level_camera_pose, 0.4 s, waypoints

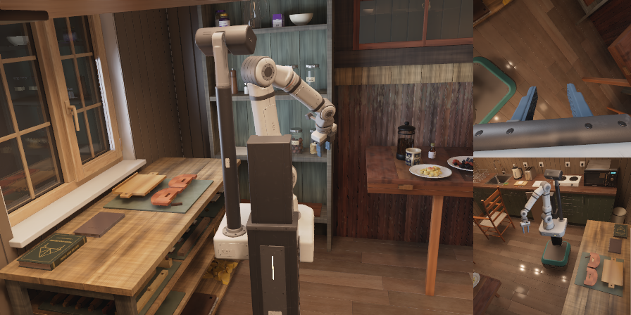R 341 531 1659, 8 90 43, 75 -34 57, 46. Base. Camera 839, -2 31 95, 100 7 0
R585633665508590543575466557046 B500500500

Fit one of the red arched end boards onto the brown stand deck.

R585633665508590542575466557046 B536501505
